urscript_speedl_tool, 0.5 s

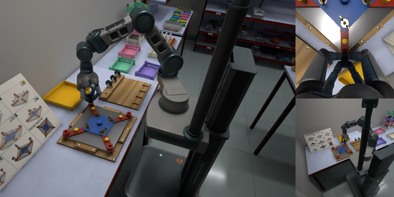R -249 675 800, -1 100 -1, -95 -1 30, 20, tips 0 -20 155, 19 0 156, 0 19 156, -20 0 156. Base. Camera 754, 6 63 77, 100 -9 0

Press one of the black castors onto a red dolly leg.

speedl(in_tool([-0.001, -0.001, -0.001, 0.00, 0.00, 0.00]), a=5)
rq_move(213)
set_thumb([0.000, -0.067, 0.040])
set_index([0.099, 0.000, 0.080])
set_middle([0.000, 0.101, 0.080])
set_ring([-0.099, 0.000, 0.080])
set_base([0.000, 0.000, 0.000])
